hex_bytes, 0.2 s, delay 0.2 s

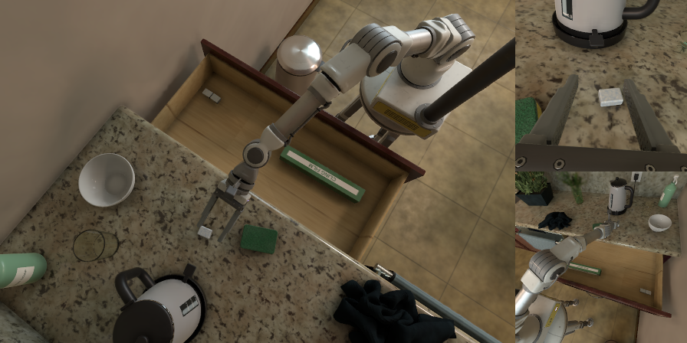R -122 785 36, -50 47 -73, -82 -1 57, 57. Camera 1758, 0 97 24, 100 0 0

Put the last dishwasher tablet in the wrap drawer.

7E282B8028318127F24AE
